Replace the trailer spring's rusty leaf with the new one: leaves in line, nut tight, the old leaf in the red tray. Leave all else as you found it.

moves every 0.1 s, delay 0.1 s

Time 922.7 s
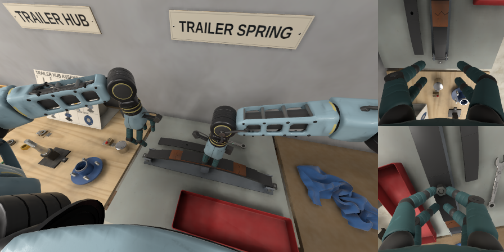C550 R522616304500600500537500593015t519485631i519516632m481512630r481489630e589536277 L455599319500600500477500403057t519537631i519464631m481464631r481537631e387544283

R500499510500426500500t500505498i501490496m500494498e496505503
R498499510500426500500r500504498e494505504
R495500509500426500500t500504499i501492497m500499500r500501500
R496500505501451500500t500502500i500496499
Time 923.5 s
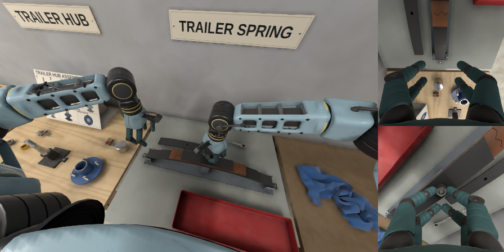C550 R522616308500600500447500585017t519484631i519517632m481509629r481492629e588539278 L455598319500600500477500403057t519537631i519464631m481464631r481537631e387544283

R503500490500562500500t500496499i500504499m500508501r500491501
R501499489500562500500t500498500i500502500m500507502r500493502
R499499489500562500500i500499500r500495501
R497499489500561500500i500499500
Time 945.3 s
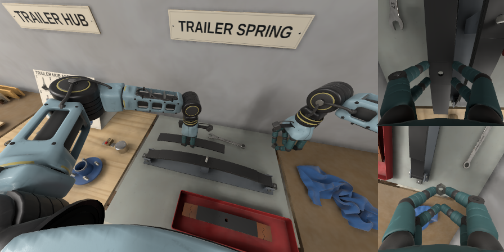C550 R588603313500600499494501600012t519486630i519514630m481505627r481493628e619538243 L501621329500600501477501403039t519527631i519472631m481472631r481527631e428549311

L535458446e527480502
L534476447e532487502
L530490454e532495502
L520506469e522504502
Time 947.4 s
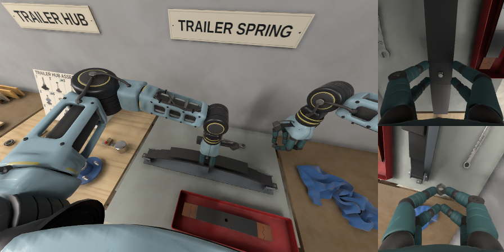C550 R588603313500600500494500600012t519486630i519514630m481505627r481493628e619538244 L517617305500600499476499403039t519527631i519472631m481472631r481527631e442545312

L499504498
L499504499
Rt499509496i501487494 L499504499
Ri501487494 L499504499
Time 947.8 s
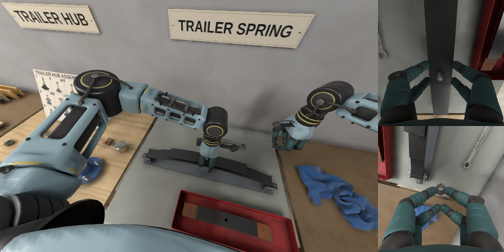C550 R588603313500600500494500600012t519486630i519514630m481505627r481493628e619538244 L517620305500600499476499403039t519527631i519472631m481472631r481527631e443546312

Ri501486494 L499504499
Rt500509497i501485494r500507497 L499504499
Ri501484493m500492496r500508496 L499504499
Rt500510497i501483493 L499504498
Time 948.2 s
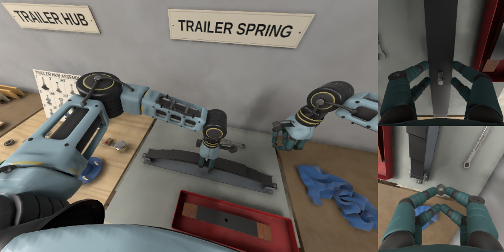C550 R588603313500600500494500600012t518486630i519514630m481505627r481493628e619538244 L517622305500600499476499403039t519527631i519472631m481472631r481527631e443548312

Ri501484493 L499504499
Ri501484493 L499496499
hold
hold
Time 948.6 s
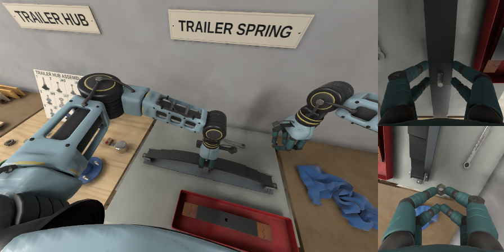C550 R588603313500600500494500600012t518486630i519514630m481505627r481493628e619538244 L517623305500600500476500403039t519527631i519472631m481472631r481527631e443548313

hold
hold
hold
Rt500508496i501486494m500494497r500506497 L499500498t500490498i500516496m500516496r500485496
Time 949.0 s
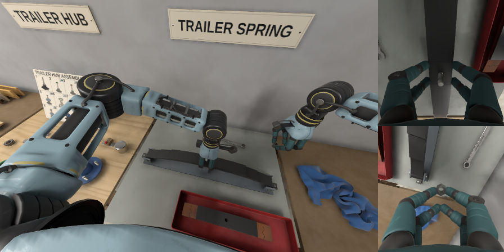C550 R588603313500600500494500600012t518486630i519514630m481505627r481493628e619538244 L517622305500600499476499403039t519527631i519472631m481472631r481527631e443548312

Rt500508497i501487495m500495498r500505498 Lt500499500i500500499m500501500r500501500
Ri501487495 Lt500502500i500498500m500498500r500502500
Ri501486494r500506497 Lt500504500i500496500m500496500r500504500
Rm500494497 Lt500508500i500494500m500493500r500507500
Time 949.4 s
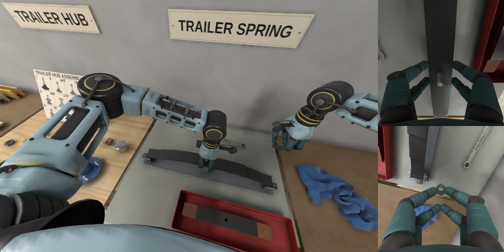C550 R588603313500600500494500600012t518486630i519514630m481505628r481493628e619538244 L517623305500600500476499403041t519528631i519470631m481471631r481528631e443548312

Li500493500m500493500r500507500
Li500496500m500496500r500505500
hold
L499493500
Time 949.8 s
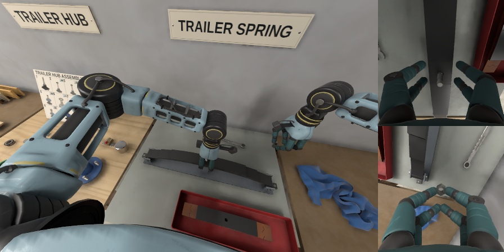C550 R588603313500600500494500600012t518486630i519514630m481505628r481493628e619538244 L517623305500600499476499403056t519536631i519464631m481464631r481535631e443548312

L499481500501500499500
L500471496
L501466490
L506472476
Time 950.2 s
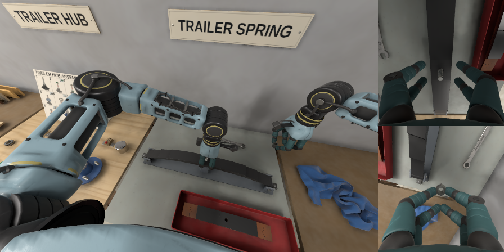C550 R588603313500600500494500600012t518486630i519514630m481505628r481493628e619538244 L517618305501600500476500403056t519536631i519464631m481464631r481536631e442546312

L512484458e520489498
L517499442
L520511433
L520523431
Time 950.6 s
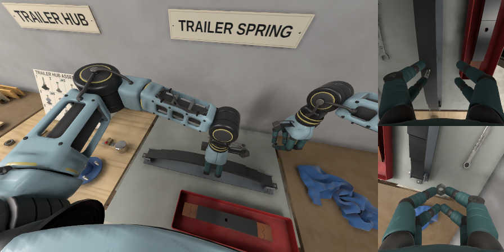C550 R588603313500600500494500600012t518486630i519514630m481505628r481493628e619538244 L521611293501600501476501403056t519536631i519464631m481464631r481536631e448542312

L519533434
L517538439499499500500
L515538445
L512533455e536518484
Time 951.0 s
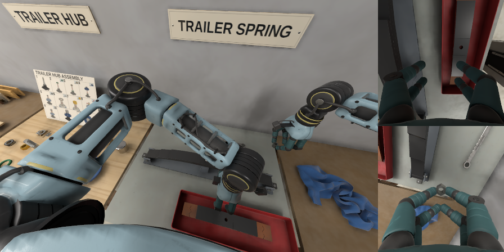C550 R588603313500600500494500600012t518486630i519514630m481505628r481493628e619538244 L527619273500600501476501403056t519536631i519464631m481464631r481536631e465547309

L509525466
L505515479500500499500
L502507489
hold
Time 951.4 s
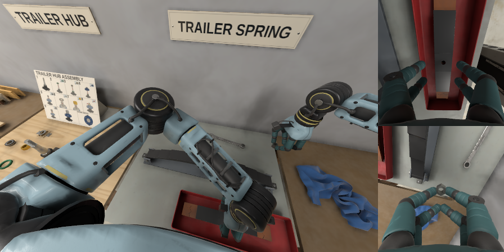C550 R588604313500600500494500600012t518486630i519514630m481505628r481493628e619538245 L532631257500600500477500403056t519536631i519464631m481464631r481536631e476553304

hold
hold
L499510500
L499520500t500499500i500501500m500501500r500499500
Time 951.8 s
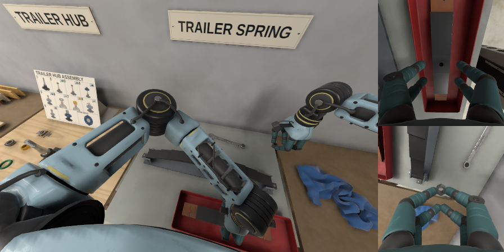C550 R588604313500600500494500600012t518486630i519514630m481505628r481493628e619538244 L533632256500600500477500403056t519536631i519464631m481464631r481536631e477554303

L498524500t500496500i500507500m500507500r500494500
L498522499i500504500m500504500r500496500
L499517499t500494499i500509499m500509499r500491499
L499512499t500499500i500501500m500501500r500499500
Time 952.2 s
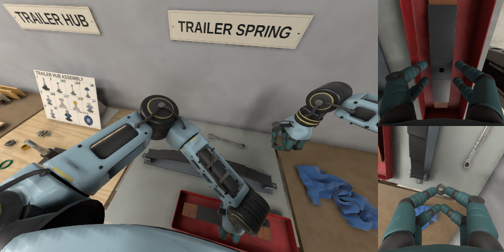C550 R588604313500600500494500600012t518486630i519514630m481505628r481493628e619538244 L532640256500600500477500403049t519533631i519468631m481468631r481532631e477557302

L499506500m500499500
Lr500503501
hold
L499500499t500495500i500504500m500504500r500496500
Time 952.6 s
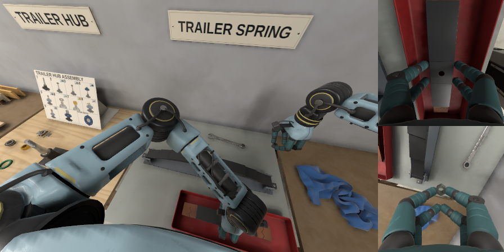C550 R588604313500600500494500600012t518486630i519514630m481505628r481493628e619538244 L532642256500600500477500403047t519532631i519469631m481468631r481532631e478559302

Ri499486495 Lr500495500
Lt500498500r500495500
Ri499486495 Lt500501500i500499500m500501500r500501500
Ri499486495 Lt500493499i500511498m500511498r500489498
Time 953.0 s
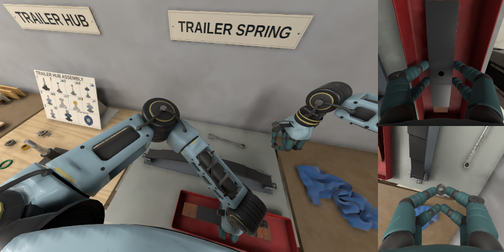C550 R588604313500600500494500600012t518486630i519514631m481505628r481493628e619538244 L533642256500600500477500403043t519530631i519471631m481471631r481530631e478559302

Ri499487495m500495498r500505498 Lt500484496i500522494m500522494r500478494
Ri499487495 Lt500479494i500530490m500529490r500469489
Ri499487494 Li500528490
Ri499487495
Rt501507497i498487495m500496498
Ri498488495r500504498
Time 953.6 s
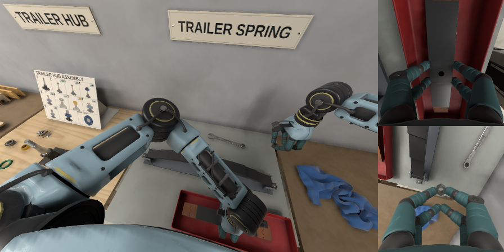C550 R588604313500600500494500600012t518486630i519514631m481505628r481493628e619538244 L532642256500600500477500403039t519528631i519473631m481473631r481528631e478559302

Ri498488495
Ri498487495r500505498 L499498500
Rt500508497i498486494m500495497r500506497 L499492499
Ri498486494m500494497 L499485499499500500500
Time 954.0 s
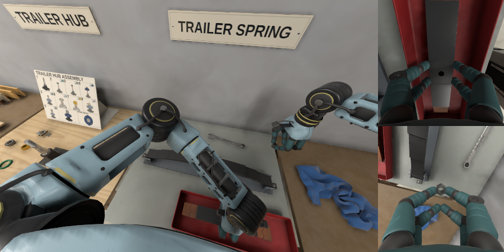C550 R588604313500600500494500600012t519486630i519514631m481505628r481493628e619538244 L532642256500600500477500403039t519528631i519473631m481473631r481528631e478559302

Rt500509497i499486494 L499479500
Ri499485494r500507497 L498476503
Ri499485494 L495470511e489481508
Ri499485494 L492464521
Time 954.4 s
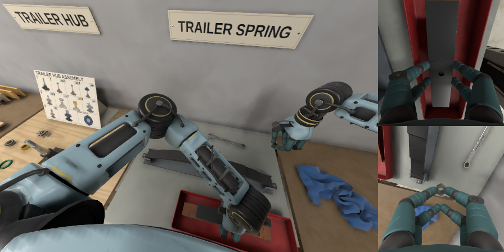C550 R588604313500600500494500600012t519486630i519514631m481505627r481493628e619538244 L532637257500600499477499403039t519528631i519473631m481473631r481528631e476557303

Ri499486494r500506497 L488456535
L485449546
L481448555
L479452561
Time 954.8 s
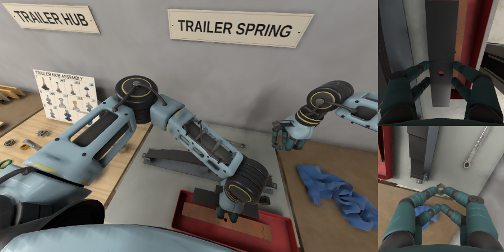C550 R587603313500600500494500600012t519486630i519514631m481505627r481493628e619538244 L528620270501600499477499403039t519528631i519473631m481473631r481528631e466548308

L478462567
L477474570e454490506
L478487565e463495503
L481497555e472501502
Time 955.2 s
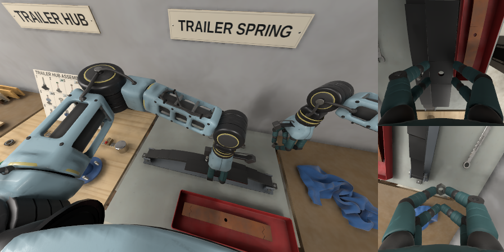C550 R588603313500600500494500600012t519486630i519514631m481505627r481493628e619538244 L521608293501600499477499403039t519528631i519473631m481473631r481528631e449542312

L487508536e484505501
L492515521e493508501
L496513508e498507501
Le501502500
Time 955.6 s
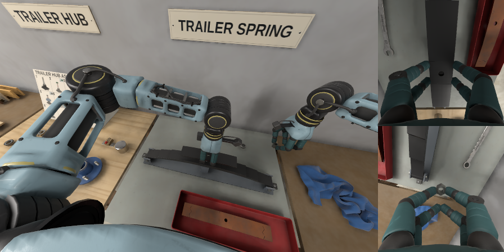C550 R588603313500600500494500600012t519486630i519514631m481505627r481493628e619538244 L517611305500600499477499403039t519528631i519473631m481473631r481528631e442543312

L498500500
hold
hold
hold
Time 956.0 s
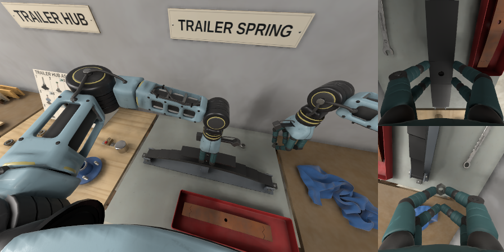C550 R588603313500600500494500600012t519486630i519514631m481505627r481493628e619538244 L517612306500600499477499403039t519528631i519473631m481473631r481528631e441543312

L499500499501500500500
L500502498
L500503498
L499504499
L499504499
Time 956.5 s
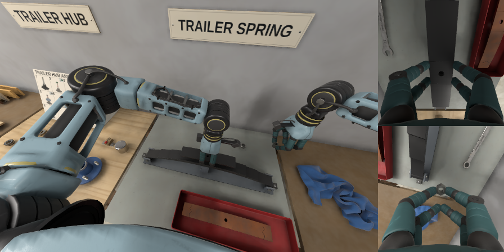C550 R588603313500600500494500600012t519486630i519514631m481505627r481493628e619538244 L517613305500600500477500403039t519528631i519473631m481473631r481528631e442544312

L498505499
L499505499
L499505499
L499505499
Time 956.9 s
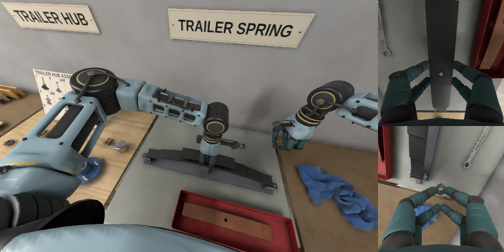C550 R588603313500600500494500600012t519486630i519514631m481505627r481493628e619538244 L517616306500600500477500403039t519528631i519473631m481473631r481528631e442545312

L499505499
Rt499508498m500495498 L499505499
L499505499
L499505499
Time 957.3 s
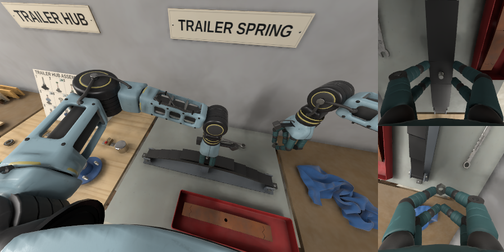C550 R588603313500600500494500600012t519486631i519514631m481505628r481493628e619538244 L517618306500600500477500403039t519528631i519473631m481473631r481528631e442546312

Rt500508497i500487494m500495498r500505498 L499505499
Rt500507497i500488495m500497498r500503498 L499505499
Rt500506498i500489496m500497499r500502499 L499504499
Ri500490496m500498499 L499502499
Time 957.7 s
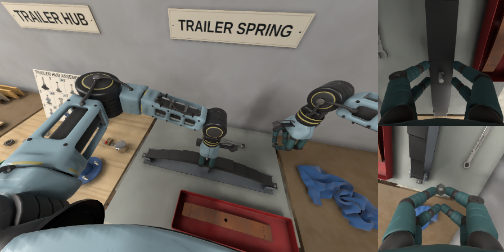C550 R588603313500600500494500600012t518486631i519514630m481506628r481493628e619538244 L517621306500600500477500403039t519528631i519473631m481473631r481528631e443547312

L499497499
Rm500497499r500503499
hold
L499498499
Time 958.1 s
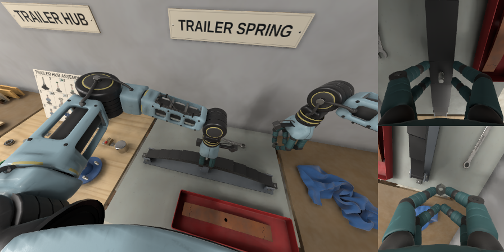C550 R588603313500600500494500600012t518485631i519514631m481506628r481492628e619538244 L517621306500600500477500403039t519528631i519473631m481473631r481528631e443548312

hold
hold
L499500499t500486496i500522493m500522493r500478493
Lt500495499i500508498m500508498r500492498
Lt500501500i500499500m500499500r500501500
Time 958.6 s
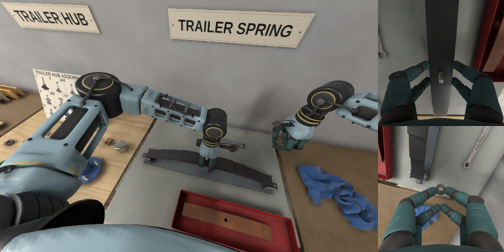C550 R588603313500600500494500600012t518485631i519514631m481506628r481492628e619538244 L517621306500600500477500403040t519528631i519473631m481472631r481528631e443548312

Lt500503500i500497500m500497500r500503500
Lt500505500i500495500m500495500r500505500
Ri499491496m500498499r500502499 Lt500507500i500492500m500492500r500507500
Lt500505500i500494500m500494500
Lr500503500
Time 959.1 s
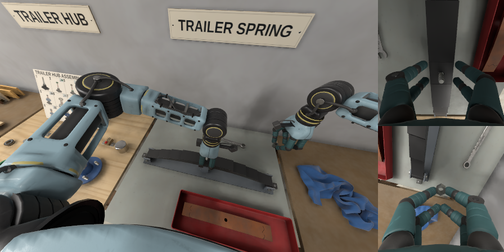C550 R588603313500600500494500600013t518485631i519514630m481506628r481492628e619538244 L517621306500600500477500403052t519535631i519466631m481466631r481534631e443548312

L498497499
L498487499
R497499499500499500500i499490496r500503499 L498475500
R487499498500496500500 L495466500
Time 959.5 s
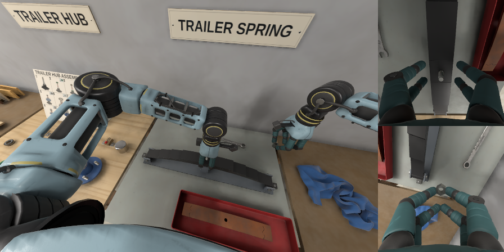C550 R588603313500600500494500600013t518486631i519514630m481506628r481492628e619538244 L517618306500600500477500403056t519536631i519464631m481464631r481536631e442547312

R474499498501490500500 L488464502
R455499498501483500500 L470471506
R439498497501478500500 L451479511e452489493
R427498496500473500500 L436486515e436492487
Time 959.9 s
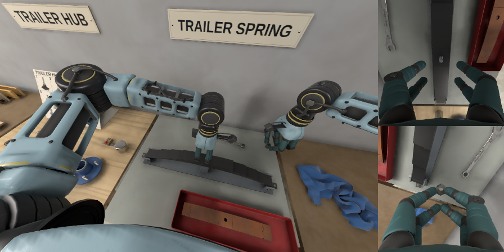C550 R577603313500600500480500598013t518486631i519514630m481506628r481492628e617537247 L511607307500600500477500403056t519536631i519464631m481464631r481536631e436542312

R421499495500471500500 L428488517
R419499495500470500500e466491542 L425488517
R419499495500470501500i499490496e460491543 L425488516
R419499495500470501500i499490496 L425488516
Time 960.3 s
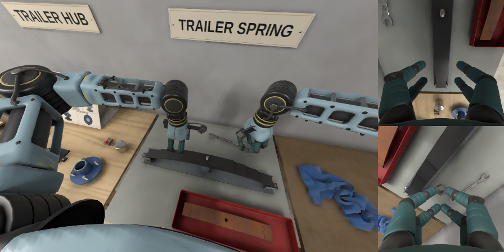C550 R551602311501600500448500586013t518486631i519514630m481506628r481492628e609535259 L487603313501600500477501403056t519536631i519464631m481464631r481536631e414540305

R423500494500471501500i499490496 L427489516
R435506495500476501500i499490496 L435491514
R451513496500482501500i499490497 L446492512
R471520497500489501500i498490497 L462494508
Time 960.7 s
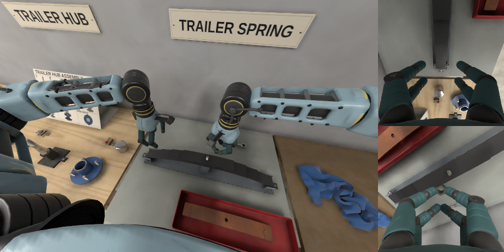C550 R526603310501600500423501564013t518486631i519514630m481506628r481492628e594533273 L463599318501600500477500403056t519536631i519464631m481464631r481536631e393543290

R486523498500494501500i498490496 L477496505
R496517498i498490496 L489498502
R500508499i498491496r500502499
Ri498491496
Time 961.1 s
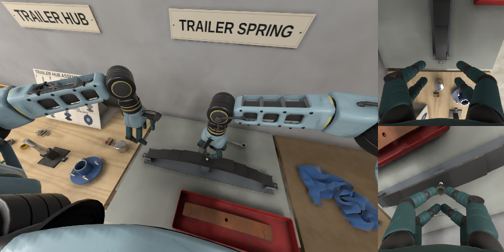C550 R520610309500600500419501558012t518486631i519514631m481506628r481492628e588537278 L455598320501600500477500403056t519536631i519464631m481464631r481536631e387545283

Ri498491496m500499499
Ri498491496
Ri498490496m500498499
Rt501507497i498490496m500497499r500503499
R502500499i498489496r500504498 L502499499
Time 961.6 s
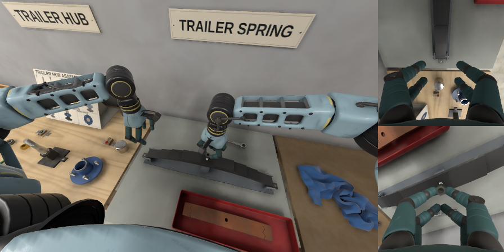C550 R520611309500600500419500558013t518486631i519514630m481506628r481492628e588537278 L454598320500600500477500403056t519536631i519464631m481464631r481536631e387545283

R503500499i498489496m500496498 L503499499
Rt500507497i498488495
Rt500508497i498487495m500495498r500505498
Ri498486495m500494498r500506498
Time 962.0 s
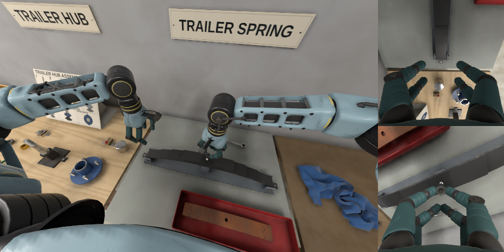C550 R521611309500600500419500558012t519486630i519514630m481506628r481493628e588537277 L454598320500600500477500403056t519536631i519464631m481464631r481536631e387545284

Rt500509497i498485494m500494497r500506497
Ri498486494
Rt500508497i498486494
R501503498i498487495m500495498r500505498
R501505498i498487495
R501507499i498487495
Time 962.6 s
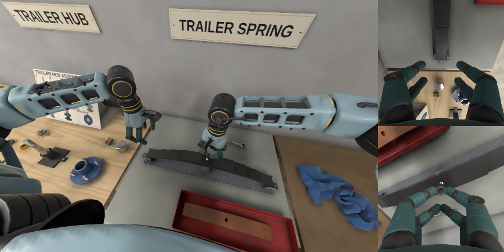C550 R521611309500600500419500558012t519486630i519514630m481505627r481493628e588538277 L454598320500600500477500403056t519536631i519464631m481464631r481536631e387545284

R500507499i498487495
R501507499t500507497i498487495m500496498r500505498
R501507499i498488495
R501506498i498488495 L501499498
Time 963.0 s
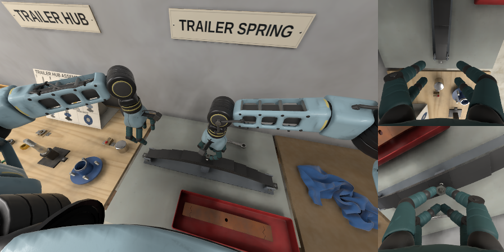C550 R521614309500600500419500558012t519486630i519514630m481505628r481493628e588539278 L454598320500600500477500403056t519536631i519464631m481464631r481536631e387545284

R501505498i499487495
R500503498t500508497i499486494m500495497r500506497
Ri499485494m500494497
Ri499485494
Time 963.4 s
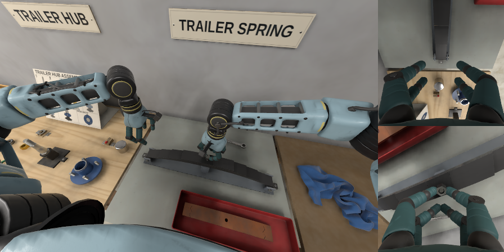C550 R521615309500600500419500558012t519487630i519515631m481505628r481493628e588540278 L454598320500600500477500403056t519536631i519464631m481464631r481536631e387545283

Ri499484494r500507497
Ri499484494
R502500496500511500500i499486494r500506497
R505500493500535500500t500507498i499487495m500495498r500505498e502495498
R506501490500557500500t500506498i499487495m500496498r500504498e505492496
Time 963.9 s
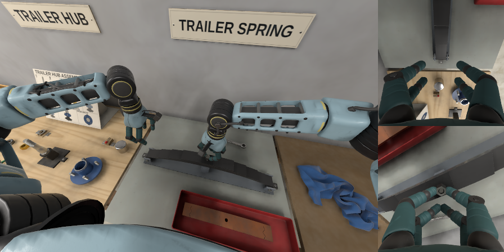C550 R521615309500600500423500564012t519487630i519515630m481505628r481493628e588540278 L454598320500600500477500403056t519536631i519464631m481464631r481536631e387545283

R506501488500569500500i499488495e504491496
R504500486500573500500i499488495m500497498r500503498
R501500486500574500500i499489496m500497499
R498500487500575500500t500505498i499488496r500503499
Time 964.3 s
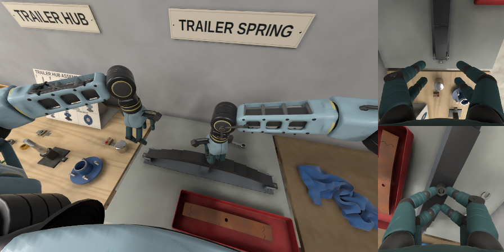C550 R522615306500600500494500600012t519486630i519515630m481506628r481493628e589537277 L454598320500600500477500403056t519536631i519464631m481464631r481536631e387545284

R496501488500574500500t500506498i499487495
R494501489500574500500i499487495e492492502
R492500491500574500500i499488495r500504498e489491503
R490500493500574500500e487492504
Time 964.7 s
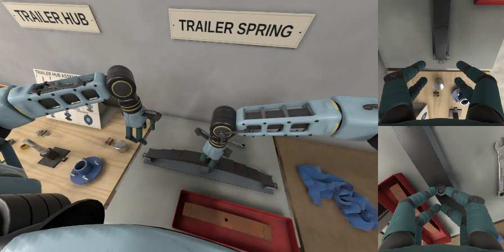C550 R521616302500600500575500567012t519486630i519514630m481506628r481492628e589535277 L454598320500600500477500403056t519536631i519464631m481464631r481536631e387545284

R490500496500574500500i499489496e487493504
R490501499500574500500e486493504
R490501501500574500500e486493504
R491500504500574500500e485493504
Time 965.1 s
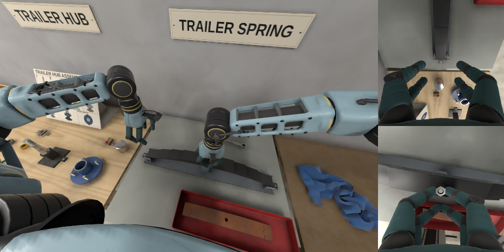C550 R517616301500600500599500483012t519486630i519514630m481506628r481493628e585531278 L455598320500600500477500403056t519536631i519464631m481464631r481536631e387545284

R492500506500574500500e485494504
R494500508500574501500e486493503
R496501509500574501500
R499501510500575500500
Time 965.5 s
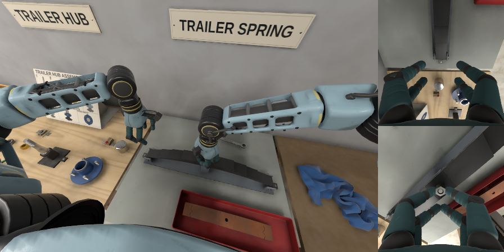C550 R514616303500600500548500412012t519485630i519514630m481506628r481493628e580529279 L455598320500600500477500403056t519536631i519464631m481464631r481536631e388545284

R502501511500575500500
R505500510500574500500
R507500509500574500500e492490498
R509500508500574500500e492488497
